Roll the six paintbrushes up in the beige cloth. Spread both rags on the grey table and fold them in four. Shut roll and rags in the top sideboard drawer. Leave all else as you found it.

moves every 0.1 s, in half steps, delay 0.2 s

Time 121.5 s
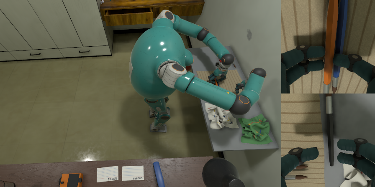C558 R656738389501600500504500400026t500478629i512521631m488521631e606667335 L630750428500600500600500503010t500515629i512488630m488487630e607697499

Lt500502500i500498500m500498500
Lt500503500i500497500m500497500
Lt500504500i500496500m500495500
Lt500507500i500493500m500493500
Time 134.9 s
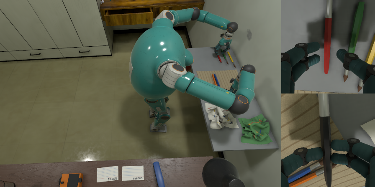C558 R646742399500600500451500413010t500484629i512512630m488511631e607670337 L654742496500600500600500506026t500522645i512479647m488479646e596683543

R477500532500532500500
R477500532500532500500
R477500532500532500500
R477500532500532500500
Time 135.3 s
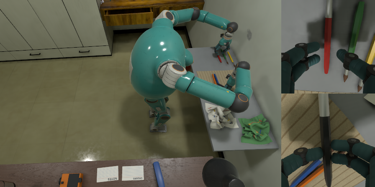C558 R642741406500600500432500427010t500484629i512512630m488511631e608671340 L654742496500600500600500506026t500522645i512479647m488479646e596683543

R477500532500532500500
R477500532500532500500
R478500530500532500500
R478500530500530500500
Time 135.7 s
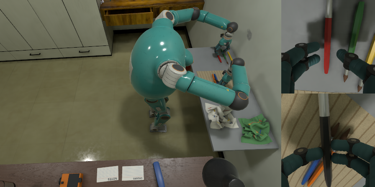C558 R636741413500600500416500446010t500484629i512512630m488511631e609673344 L654742496500600500600500506026t500522645i512479647m488479646e596683543

R480500528500530500500
R482500528500528500500
R482502528500528500500
R482502528500526500500
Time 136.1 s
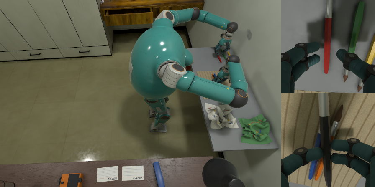C558 R632741419500600500406500467010t500484629i512512630m488511631e611674348 L654742496500600500600500506026t500522645i512479647m488479646e596683543

R482508524500524500500
R484514520500522500500
R488526516500518500500
R494532514500512500500
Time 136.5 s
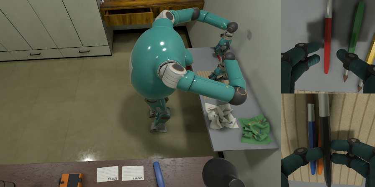C558 R628742425501600500401500486010t500484629i512512630m488511631e612677352 L654742496500600500600500506026t500522645i512479647m488479646e596683543

R496524508500506500500t500502500i500497499m500497498
hold
hold
hold
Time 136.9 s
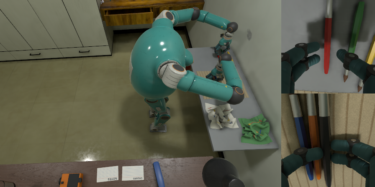C558 R626748428500600500400500496010t500484629i512512630m488511631e612680355 L654742496500600500600500506026t500522645i512479647m488479646e596683543

R502502498502500502500
R504502498
R506502500
R506502500
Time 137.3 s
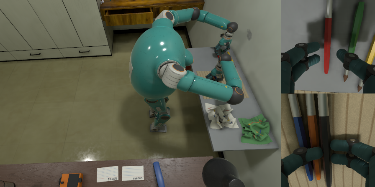C558 R626748428500600500400500496010t500484630i512511630m488511630e612681355 L654742496500600500600500506026t500522645i512479647m488479646e596683543

R504502500
hold
hold
Ri500498499m500498499
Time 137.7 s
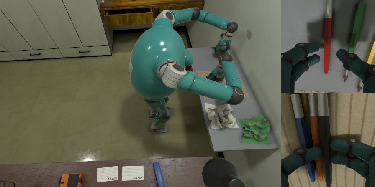C558 R627748428500600501400500496010t500484630i512511630m488511630e612681355 L654742496500600500600500506026t500522645i512479647m488479646e596683543

Rt500501500i500499500m500499500
Rt500499500i500501500m500501500
Rt500498500i500502500m500502500
Rt500496500i500504500m500504500
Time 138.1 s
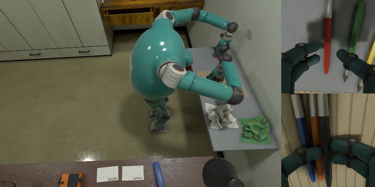C558 R627748428500600501400500496010t500483630i512511630m488511630e612681355 L654742496500600500600500506026t500522645i512479647m488479646e596683543

Rt500495500i500505500m500505500
Rt500493500i500508500m500508500
Rt500494500
Rt500498499
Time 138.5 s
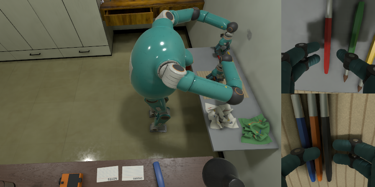C558 R627748428500600501400500496019t500479630i512515631m488515630e612681355 L654742496500600500600500506026t500522645i512479647m488479646e596683543

hold
Rt500502499
Rt500502500
hold
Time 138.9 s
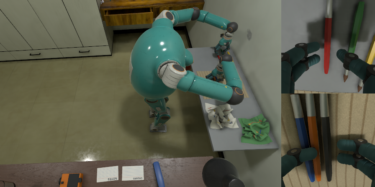C558 R627748428500600501400500496028t500476629i512521631m488521630e612681355 L654742496500600500600500506026t500522645i512479647m488479646e596683543

hold
hold
hold
R500476498 L500504500
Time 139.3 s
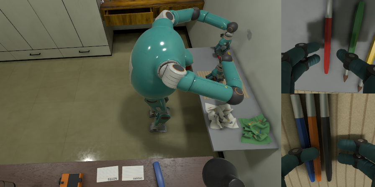C558 R627748428500600501400500496026t500477629i512521631m488521630e612681355 L654742496500600500600500506026t500522645i512479647m488479646e596683543

R498454494e504466492 L498510500
R498448482500502500500e502462480 L498510500500498500500
R495454466 L498510500
R491462450 L498510500
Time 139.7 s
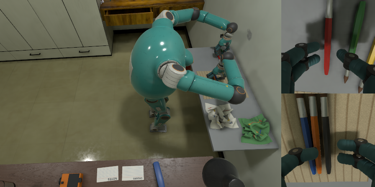C558 R627742427500600501400500496026t500477629i512521631m488521630e612677354 L654743496500600499600500506026t500522645i512479647m488479646e595684543

R491466440 L500506500
R489470432 L500506500
R487470426 L500506500
R487470424 L500506500
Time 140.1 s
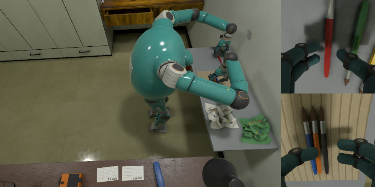C558 R625734415500600501400500497026t500477629i512521631m488521630e610671344 L654745496500600499600500506026t500522645i512479647m488479646e595685543

R487472426498502500500 L500506500
R487472428 L500506500
R489472430 L500504500
R489474432 L500504500
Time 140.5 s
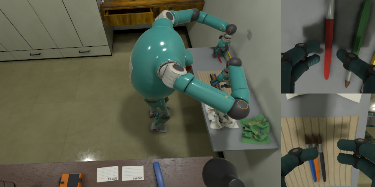C558 R622727399500600500400500498026t500477629i512521631m488521630e602666329 L654747496500600500600500506026t500522645i512479647m488479646e595685543

R489476436 L500504500
R491476440500502502500 L500504500
R493480448 L500504500
R494488470
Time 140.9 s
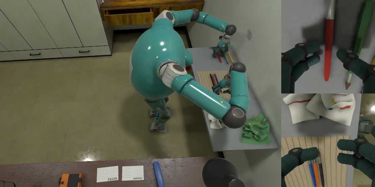C558 R620722384500600500400500498026t500477629i512521631m488521630e591660317 L654748496500600500600500506026t500522645i512479647m488479646e595686543

R498496490
hold
hold
L500500500
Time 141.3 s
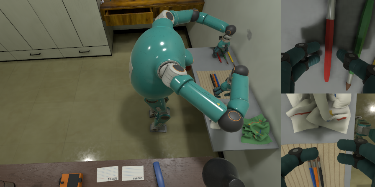C558 R619719379500600500400500499026t500477629i512521631m488521630e585657312 L654748496500600500600500506026t500522645i512479647m488479646e595686543

hold
L500502500
L500504500
L500506500
hold
L500504500
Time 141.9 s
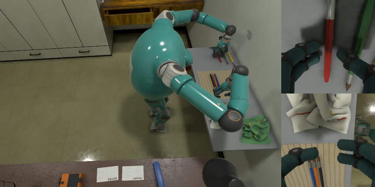C558 R619719379499600500400499499026t500477629i512521631m488521630e585657312 L654748496500600500600500506026t500522645i512479647m488479646e595686543

L500504500
L500506500
L500506500
L500500500
